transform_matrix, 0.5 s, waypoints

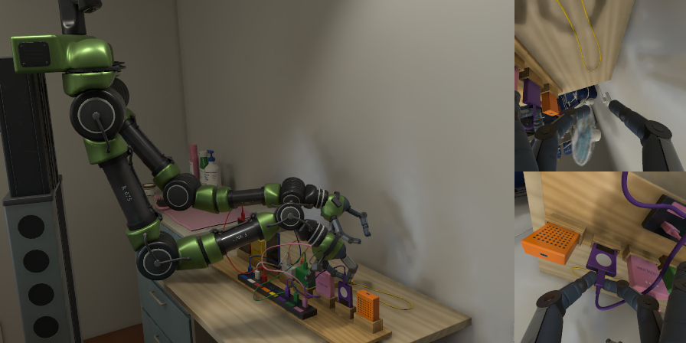R 662 -262 123, 41 17 -90, -68 71 -18, 50, tips 0 -12 145, 12 102 130, -12 8 141. L 770 -134 186, 48 -56 -68, 87 25 42, 66, tips 0 21 145, 12 -103 128, -12 -21 146. Base. Camera 147 -1555 748, 22 95 -23, 97 -23 -5
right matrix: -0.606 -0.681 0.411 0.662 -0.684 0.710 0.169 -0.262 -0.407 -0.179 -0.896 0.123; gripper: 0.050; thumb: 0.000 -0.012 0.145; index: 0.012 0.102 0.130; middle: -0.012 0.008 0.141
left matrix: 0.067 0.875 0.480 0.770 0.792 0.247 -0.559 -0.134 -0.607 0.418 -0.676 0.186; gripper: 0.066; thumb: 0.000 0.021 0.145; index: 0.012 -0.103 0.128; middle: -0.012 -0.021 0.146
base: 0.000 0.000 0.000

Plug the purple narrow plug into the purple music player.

right matrix: -0.615 -0.672 0.413 0.662 -0.675 0.719 0.165 -0.262 -0.408 -0.177 -0.895 0.115; gripper: 0.036; thumb: 0.000 0.013 0.131; index: 0.012 0.104 0.128; middle: -0.012 -0.016 0.129
